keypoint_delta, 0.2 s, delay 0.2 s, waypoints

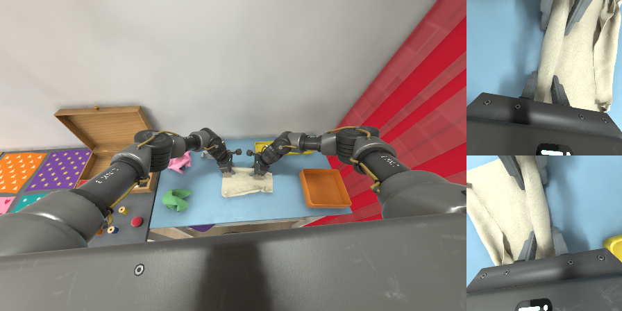R 102 772 396, -37 93 3, 8 0 100, 30. L 0 770 404, 38 93 -3, -8 0 -100, 27. Base. Head -5 57. Camera 788, 0 84 54, 100 0 0

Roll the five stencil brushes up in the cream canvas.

R499501501502500506501501493 L501501501498501505497502496 B500500500 E501500
